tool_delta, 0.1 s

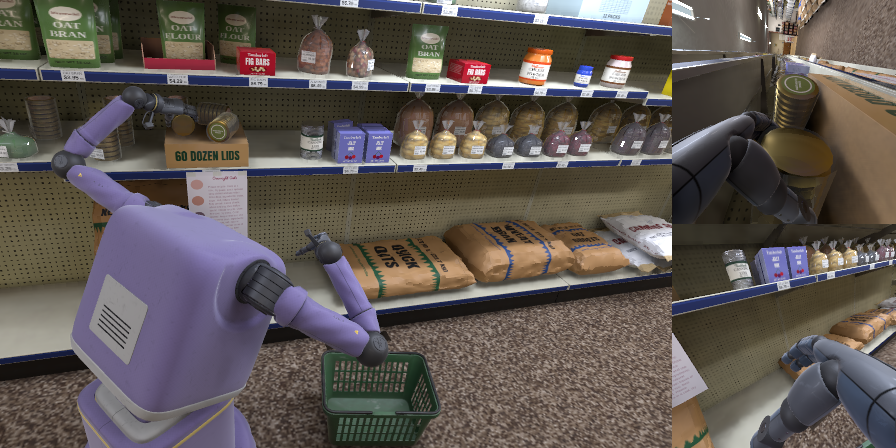R -25 750 1234, -64 59 49, 57 -6 82, 83, tips 17 -11 104, 26 92 107, 7 92 107. L -513 452 1546, 1 68 73, -92 30 -26, 80, tips 16 11 104, 26 -85 106, 7 -85 106. Camera 1539, 4 47 88, 100 -9 0

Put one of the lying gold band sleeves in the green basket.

R500500500 L499500499500500500485t501476503i500530496m500518500
